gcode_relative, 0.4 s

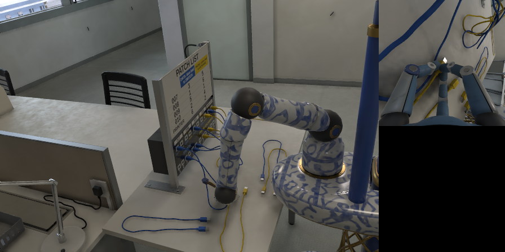R 406 80 20, 27 -74 -62, -72 -58 38, 4, tips 0 -12 146, 3 2 141, -11 10 147. Base. Camera -5 1121 938, 41 -78 -47, -91 -40 -12

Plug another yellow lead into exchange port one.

G91 G1 X0.0 Y-0.1 Z0.5 A0.0 B0.0 C0.0 S13.2
